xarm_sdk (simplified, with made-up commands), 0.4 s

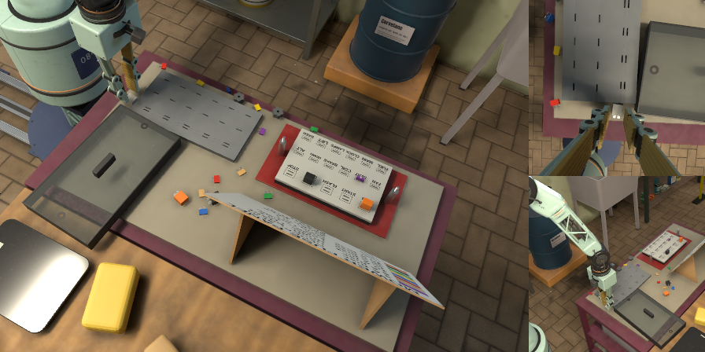R 451 -183 920, 0 0 -100, -8 -100 0, 29. Base. Camera 1022 -716 1800, -16 47 -87, 89 44 8
arm.set_servo_cartesian([450.8, -182.9, 920.1, -180.0, -0.2, -4.5])
arm.set_gripper_position(141)
base.move(0.0, 0.0, 0.0)

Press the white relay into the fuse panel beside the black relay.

arm.set_servo_cartesian([450.9, -182.9, 898.2, -180.0, -0.2, -4.5])
base.move(0.1, 0.0, 0.0)
